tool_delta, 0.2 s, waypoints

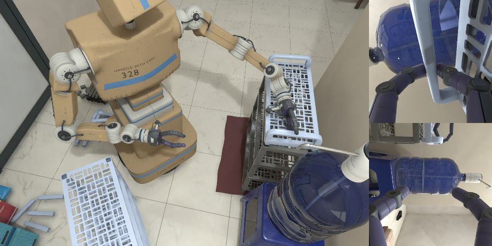R -24 923 524, 99 0 -16, 0 -100 0, 60, tips 0 -38 146, 0 38 146. L 440 864 524, 11 12 -99, 21 97 14, 8, tips 0 13 145, 0 -12 146. Camera 1588, -1 83 55, 100 1 0

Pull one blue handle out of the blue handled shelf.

R500500500500500500501t500500501i500500500 L505499498500501504492t500479489i500531482
